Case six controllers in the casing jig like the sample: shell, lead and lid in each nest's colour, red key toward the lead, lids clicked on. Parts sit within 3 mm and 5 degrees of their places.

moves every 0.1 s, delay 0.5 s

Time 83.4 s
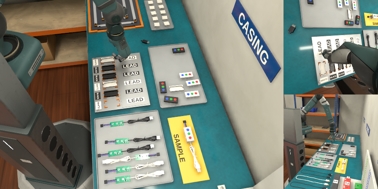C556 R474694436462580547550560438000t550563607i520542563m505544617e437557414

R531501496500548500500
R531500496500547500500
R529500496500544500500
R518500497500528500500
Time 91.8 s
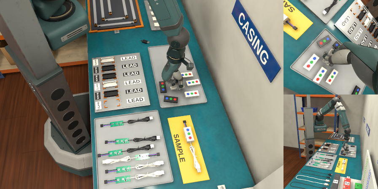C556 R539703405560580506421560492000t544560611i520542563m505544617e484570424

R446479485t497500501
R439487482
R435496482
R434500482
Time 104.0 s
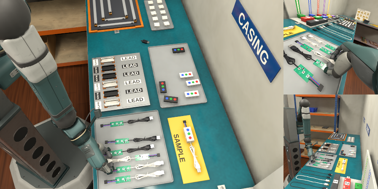C556 R473712326544589512527500404004t519533606i518561608m506544574e432579352

Rt499509496i502489495m500500497
Rm500500497
R501502500m500500497
hold
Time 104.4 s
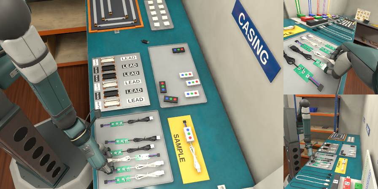C556 R473712325544589512527500404004t519533605i518560607m506544572e432579352

R501500500m500500497
R500498500
R500495500t499509496m500500497
R500492501t499506498i501493496m500500497
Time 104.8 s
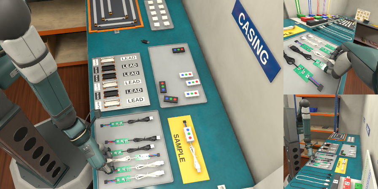C556 R473712325544589512527500404004t520533605i519560608m506544568e432579352

R500489501t499502499i500496498
R500487500t499502499m500501499
R500489500t499497502i499505503m500500508
R500495500
hold
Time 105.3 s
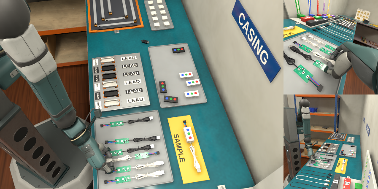C556 R473710325544589512527500404004t519533606i519560608m506544565e431577353

hold
R500496500t500493501i499507500m500500502
R500493500m500500502
Rm500500502
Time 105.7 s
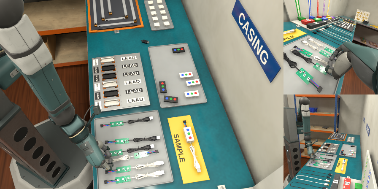C556 R473706325544589512527500404000t518536605i519557607m506544567e429574355

Rt500498500m500500502
hold
hold
hold
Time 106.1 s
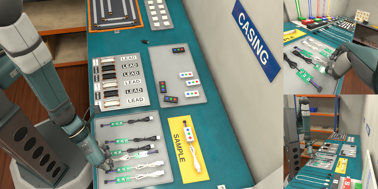C556 R473705325544589512527500404006t518532607i518562608m506544572e429572355

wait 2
R499508500499497503500
R497515501498495506500
R498516500499496504500
R499513500
R499507500
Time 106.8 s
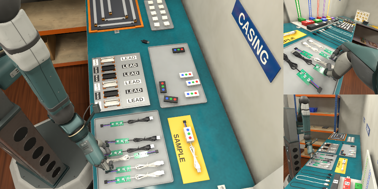C556 R473704325544589512527500404012t518528607i517566608m506543574e428572355

R500502499500500500500
R501500497
R501500496
R501500495
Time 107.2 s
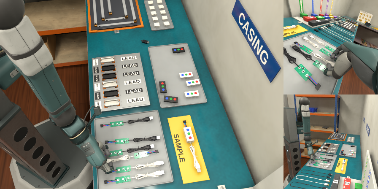C556 R472710325539591513532500405012t518528607i517566608m506543574e430577353

R501501495500500501500
R500501498
R499501502500500500500
R499503502
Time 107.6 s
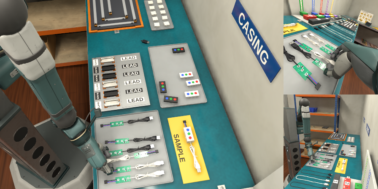C556 R472711325539591513532500405012t518528607i517566608m506543574e431577353

R499505501
hold
hold
Rt499505500i500495500
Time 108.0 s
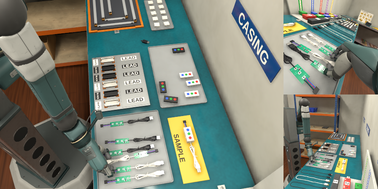C556 R473711323538592513532500405012t518528607i517566608m506543574e430577352

hold
hold
Ri500497500
Rt500502500
Rt500502500
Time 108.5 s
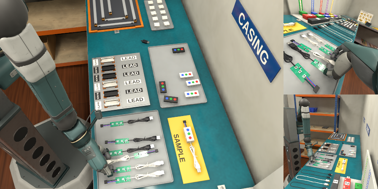C556 R472712324538592513532500405011t518528606i518566607m506543574e431578352

Rt500500499
Rt500503498i501495498m500500498
Rt501507496i502491496m500500497
Rt501509495i502489495m500500497
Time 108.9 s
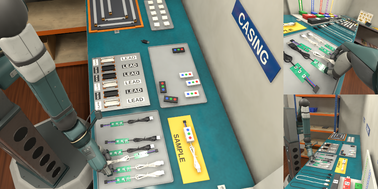C556 R472712324538592513532500405005t518533607i518561608m506543574e431578352

Rm500500497
R501503502t500509496m500500497
Rm500500497
Rm500500497
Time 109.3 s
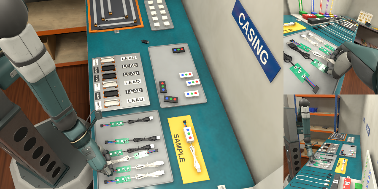C556 R472712324538592512532499405004t518533606i518561607m506543573e431578352

R500501502
R500499502m500500497
R501497502
R501494501t500506497i502491495m500500497
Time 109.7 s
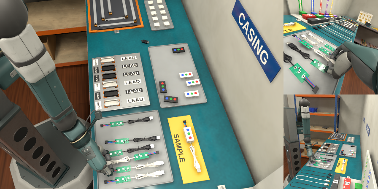C556 R472712323538591512532499405003t519534605i518560608m506544569e431578352

R500491500t499503499i501494497
R500488500t499501499i501496497m500501498
R500487500i501496498
R501491500m500501500
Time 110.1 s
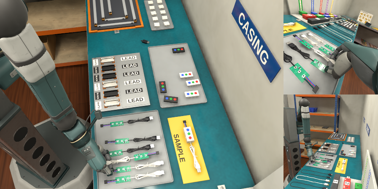C556 R472712324538592513532500405002t519534606i518560608m506544566e430577352

Rm500500501
R500500501
hold
Rt499501500m500500501
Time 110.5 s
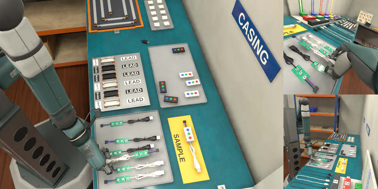C556 R472707324538592513532500405003t518534606i518560608m506544563e428573354

hold
R500501500m500500501
R500506500t500502499i500497498
R500511500
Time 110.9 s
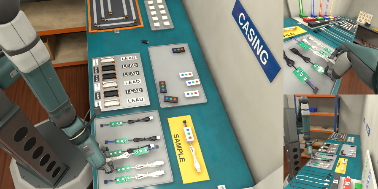C556 R472706324538592513532500405004t518534606i519560608m506544564e428572355

R500512500
R500509500m500500501
R500507500
R500505500
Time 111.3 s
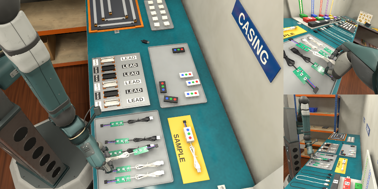C556 R472706324538592513532500405004t518533606i519559608m506544565e429573354

R500503500
Rm500500499
R500501500t500504499i501496498
Rt500503499m500500498
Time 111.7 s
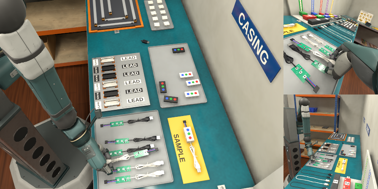C556 R472711324538592513532500405004t518533606i518560608m506544565e430577353

Rt501504498
Rt501505497i501495497m500501498
Rt500504498i500496498
Rt499501500i500499500m500500501
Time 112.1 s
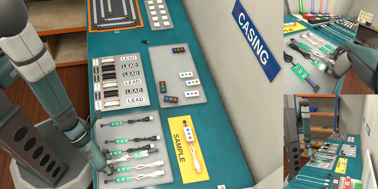C556 R472712324538592513532500405004t518533606i518559608m506544565e431578352

Rt499499500i500501500
Rt500496500i500503500
Rt500494501i500505500
Rt500496500
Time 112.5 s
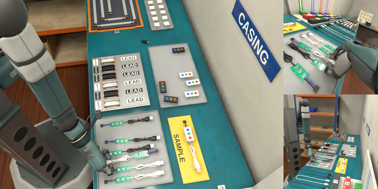C556 R472712324538592513532500405004t519533606i519559608m506545563e431578352

Rt500497500i500504500
hold
Rt499497501
hold
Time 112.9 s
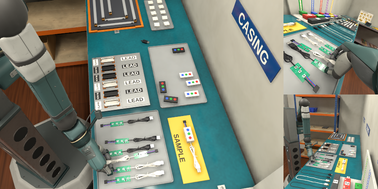C556 R472712324538592513532500405007t518531606i519560607m506545564e431578352

hold
R500497500
R499493500
R499489500t500500501i499500500m500499502
R500486500t500502500m500499505
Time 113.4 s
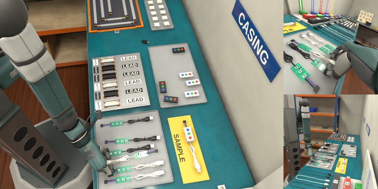C556 R473712324538592513532500405012t518528606i518565607m506545565e431578352

R500486500m500499507
R500487500m500500506
R500493500m500500505
hold
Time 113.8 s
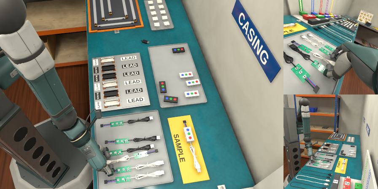C556 R472709324538592513532500405014t517526607i518565607m506544565e430575353

hold
hold
hold
hold
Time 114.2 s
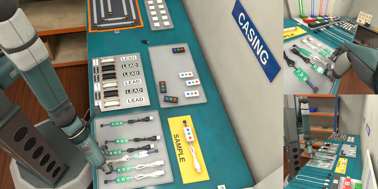C556 R472704324538592513532500405011t517528607i517565607m506543572e427571355

hold
R501495501498488512500
R501490503496476523500
R502487503496470526500
R503488503497468525500
R504489503499467524500
R504490504501467523500
